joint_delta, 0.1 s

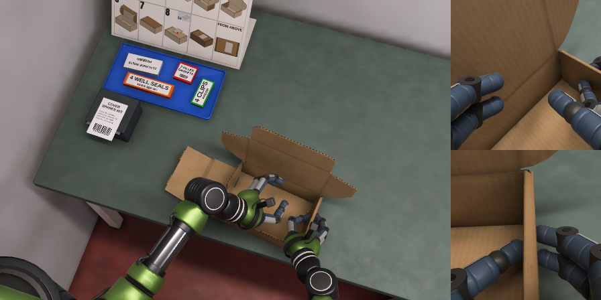R joints -8 -16 84 74 -30 27, 497 -131 900, 81 -7 -59, -8 -100 0, 6, tips 0 -8 143, 12 15 145, -12 15 144. L joints -17 -6 97 47 -75 20, 506 -33 1008, 67 -50 -55, -73 -58 -36, 39, tips 0 29 146, 12 -28 147, -12 -27 147. Torso joints 823. Base. Camera 140 -11 2218, 34 11 -94, 30 -95 0

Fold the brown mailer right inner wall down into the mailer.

R501500492511498486494t500516492i500472484m500493498 L469542439436499212490t500494500i500506500m500505500 B500500500
